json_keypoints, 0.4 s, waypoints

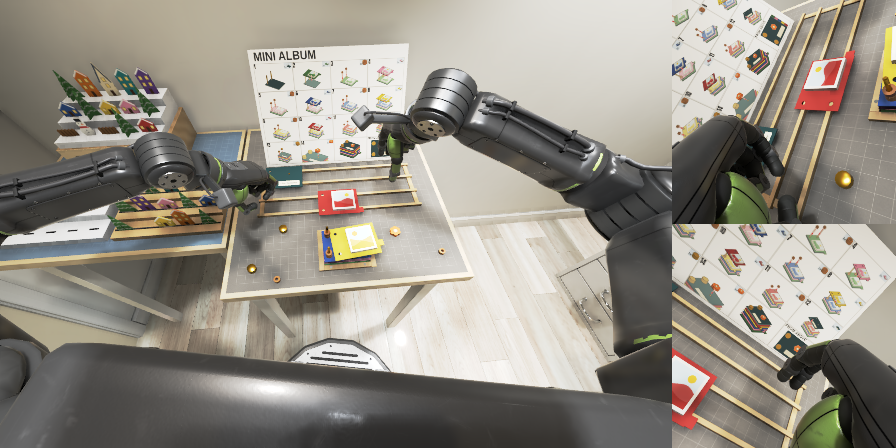R 511 -74 167, 0 -1 -100, 99 17 -1, 67, tips 15 7 124, 24 89 125, 6 90 125, -10 40 66, -21 39 59. L 425 209 98, 0 0 -100, -83 56 0, 9, tips 17 -30 106, 18 -64 108, 6 -43 74, -10 -40 66, -22 -39 59. Base. Head 5 57. Camera 93 7 546, 55 5 -84, 9 -100 0
{"right": {"points": [511.3, -73.6, 287.3, 468.0, -81.9, 167.5, 553.4, -67.0, 167.0], "thumb": [15.3, 7.4, 124.3], "index": [23.6, 88.6, 125.3], "middle": [6.5, 89.5, 125.2], "ring": [-10.1, 39.8, 65.7], "little": [-21.3, 38.9, 59.4]}, "left": {"points": [424.9, 208.8, 218.5, 413.6, 217.1, 98.4, 437.4, 200.8, 98.5], "thumb": [17.2, -30.0, 106.0], "index": [17.5, -64.4, 107.8], "middle": [6.4, -43.3, 74.0], "ring": [-9.7, -40.2, 65.8], "little": [-21.7, -39.5, 59.4]}, "base": [0.0, 0.0, 0.000], "head": [0.086, 0.987]}

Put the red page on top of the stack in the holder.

{"right": {"points": [513.3, 37.7, 182.2, 472.3, 29.9, 61.4, 559.2, 45.1, 63.1], "thumb": [15.2, 5.5, 124.3], "index": [23.6, 88.5, 125.3], "middle": [6.5, 89.2, 125.1], "ring": [-10.2, 39.9, 66.4], "little": [-21.1, 38.9, 60.2]}, "left": {"points": [425.1, 209.6, 218.2, 413.7, 217.9, 98.2, 437.7, 201.5, 98.3], "thumb": [17.2, -30.1, 106.0], "index": [17.3, -64.2, 107.7], "middle": [6.4, -43.4, 74.2], "ring": [-9.8, -40.2, 65.9], "little": [-21.3, -39.4, 58.7]}, "base": [0.2, 0.1, 0.000]}
